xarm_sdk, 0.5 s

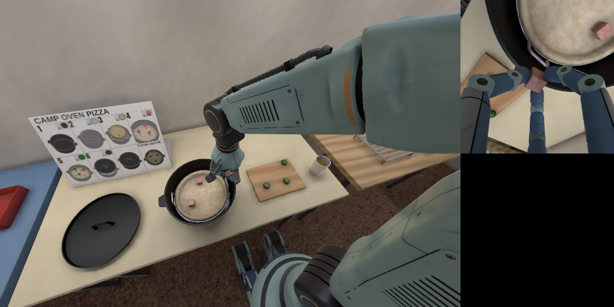R 307 114 166, 1 -1 -100, 97 25 1, 21, tips 0 -19 147, 16 9 147, -16 9 147. Base. Camera 53 187 620, 58 -18 -79, -30 -95 0
arm.set_servo_cartesian([307.4, 113.9, 165.6, 179.3, 0.6, 104.2])
arm.set_gripper_position(128)
arm.move_thumb(0.0, -18.8, 146.6)
arm.move_index(16.4, 9.3, 146.5)
arm.move_middle(-16.1, 9.0, 146.7)
base.move(0.0, 0.0, 0.0)

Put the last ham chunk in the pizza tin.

arm.set_servo_cartesian([281.9, 172.8, 95.1, 179.3, -0.1, 95.2])
arm.set_gripper_position(39)
arm.move_thumb(0.0, -15.1, 145.2)
arm.move_index(10.8, 6.8, 144.1)
arm.move_middle(-10.2, 6.9, 143.8)
base.move(0.0, -0.1, 0.0)
